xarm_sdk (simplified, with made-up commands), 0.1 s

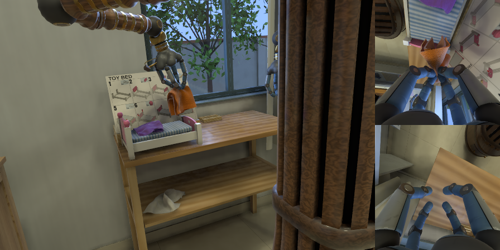R 635 -437 910, 0 0 -100, 37 93 0, 44, tips 0 -32 179, 32 0 179, 0 32 179, -31 0 179. L 679 117 1011, 8 -34 -94, 53 81 -25, 8, tips 0 13 178, 11 -7 175, 0 -15 180, -9 3 179. Base. Camera -446 514 1144, 90 -34 -26, -37 -92 -8
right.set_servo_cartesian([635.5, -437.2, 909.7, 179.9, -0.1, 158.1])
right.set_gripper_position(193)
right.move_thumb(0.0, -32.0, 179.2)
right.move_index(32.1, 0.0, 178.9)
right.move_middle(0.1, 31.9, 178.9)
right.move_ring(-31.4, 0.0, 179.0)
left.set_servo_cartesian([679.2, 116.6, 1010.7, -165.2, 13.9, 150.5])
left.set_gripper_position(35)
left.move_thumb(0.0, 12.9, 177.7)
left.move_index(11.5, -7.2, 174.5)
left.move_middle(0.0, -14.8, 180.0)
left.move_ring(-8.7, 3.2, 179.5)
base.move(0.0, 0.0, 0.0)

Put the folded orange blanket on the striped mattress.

right.set_servo_cartesian([635.4, -437.1, 909.5, 179.9, -0.2, 158.1])
right.set_gripper_position(192)
right.move_thumb(0.0, -32.4, 178.8)
right.move_index(32.0, 0.0, 178.9)
right.move_middle(0.2, 32.2, 179.1)
right.move_ring(-31.3, 0.0, 178.6)
left.set_servo_cartesian([681.8, 136.6, 1009.9, -165.2, 13.8, 144.5])
left.set_gripper_position(0)
left.move_thumb(0.0, -6.2, 166.4)
left.move_index(-8.1, 0.4, 161.0)
left.move_middle(-0.1, 17.1, 158.5)
left.move_ring(21.5, -0.2, 157.1)
base.move(0.1, 0.0, 0.0)
